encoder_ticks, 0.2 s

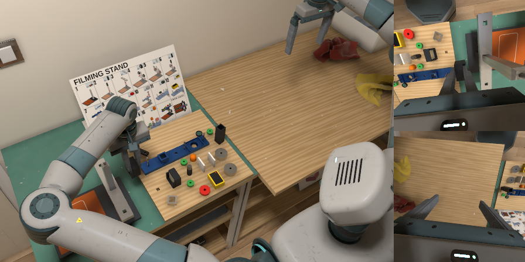R joints 123 40 -108 64 -70 104 -158, 682 -399 348, 0 0 -100, 0 100 0, 128. L joints 106 50 -102 103 100 -88 57, 598 302 143, -1 -1 -100, -9 100 -1, 23. Torso joints 621. Camera -92 431 1123, 57 -30 -76, -44 -90 2
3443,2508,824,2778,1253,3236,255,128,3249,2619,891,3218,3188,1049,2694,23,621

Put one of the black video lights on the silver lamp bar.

3443,2508,824,2777,1253,3236,255,128,3264,2625,902,3104,3194,1004,2579,0,621
